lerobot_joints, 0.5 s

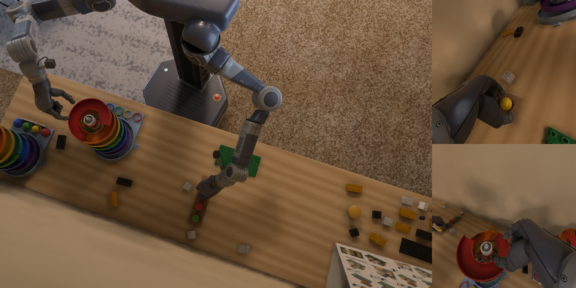R joints 46 81 -57 102 84 -80 45, 487 -91 1103, -14 44 -89, 96 27 -2, 27, tips 15 18 124, 15 76 126, 6 43 74, -10 40 66, -21 39 59. L joints 85 65 -101 68 107 -52 -57, 446 427 746, -8 -12 -99, -87 50 1, 29, tips 15 -17 124, 15 -77 125, 6 -44 75, -10 -40 66, -21 -39 60. Torso joints 548. Base. Camera 558 540 2250, -18 -11 -98, -50 87 0
{"right_j1.pos": 46.3, "right_j2.pos": 81.2, "right_j3.pos": -56.5, "right_j4.pos": 101.9, "right_j5.pos": 84.5, "right_j6.pos": -80.1, "right_j7.pos": 45.2, "right_grip.pos": 28, "right_thumb_x.pos": 15.0, "right_thumb_y.pos": 17.9, "right_thumb_z.pos": 124.4, "right_index_x.pos": 15.2, "right_index_y.pos": 76.0, "right_index_z.pos": 125.6, "right_middle_x.pos": 6.3, "right_middle_y.pos": 43.5, "right_middle_z.pos": 74.0, "right_ring_x.pos": -10.1, "right_ring_y.pos": 40.1, "right_ring_z.pos": 65.8, "right_little_x.pos": -21.4, "right_little_y.pos": 38.8, "right_little_z.pos": 59.5, "left_j1.pos": 84.9, "left_j2.pos": 64.6, "left_j3.pos": -101.5, "left_j4.pos": 67.6, "left_j5.pos": 107.1, "left_j6.pos": -51.8, "left_j7.pos": -57.2, "left_grip.pos": 30, "left_thumb_x.pos": 15.0, "left_thumb_y.pos": -16.7, "left_thumb_z.pos": 124.4, "left_index_x.pos": 15.2, "left_index_y.pos": -77.3, "left_index_z.pos": 125.2, "left_middle_x.pos": 6.3, "left_middle_y.pos": -43.8, "left_middle_z.pos": 74.7, "left_ring_x.pos": -9.8, "left_ring_y.pos": -40.3, "left_ring_z.pos": 66.4, "left_little_x.pos": -21.5, "left_little_y.pos": -39.1, "left_little_z.pos": 60.0, "t1.pos": 547.9, "forward.pos": 0.0, "left.pos": 0.0, "turn_left.pos": 0.0}

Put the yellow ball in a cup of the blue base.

{"right_j1.pos": 46.3, "right_j2.pos": 81.2, "right_j3.pos": -56.5, "right_j4.pos": 101.9, "right_j5.pos": 84.5, "right_j6.pos": -80.1, "right_j7.pos": 45.2, "right_grip.pos": 28, "right_thumb_x.pos": 15.1, "right_thumb_y.pos": 18.3, "right_thumb_z.pos": 124.4, "right_index_x.pos": 15.1, "right_index_y.pos": 75.3, "right_index_z.pos": 125.5, "right_middle_x.pos": 6.3, "right_middle_y.pos": 43.5, "right_middle_z.pos": 73.7, "right_ring_x.pos": -10.2, "right_ring_y.pos": 39.9, "right_ring_z.pos": 65.8, "right_little_x.pos": -20.6, "right_little_y.pos": 38.9, "right_little_z.pos": 58.8, "left_j1.pos": 84.8, "left_j2.pos": 64.6, "left_j3.pos": -101.3, "left_j4.pos": 67.2, "left_j5.pos": 107.2, "left_j6.pos": -52.1, "left_j7.pos": -57.5, "left_grip.pos": 21, "left_thumb_x.pos": 15.0, "left_thumb_y.pos": -22.7, "left_thumb_z.pos": 124.4, "left_index_x.pos": 15.2, "left_index_y.pos": -71.7, "left_index_z.pos": 125.2, "left_middle_x.pos": 6.3, "left_middle_y.pos": -43.3, "left_middle_z.pos": 74.4, "left_ring_x.pos": -9.8, "left_ring_y.pos": -40.3, "left_ring_z.pos": 66.5, "left_little_x.pos": -21.2, "left_little_y.pos": -39.2, "left_little_z.pos": 60.0, "t1.pos": 547.9, "forward.pos": -0.1, "left.pos": 0.1, "turn_left.pos": 0.0}
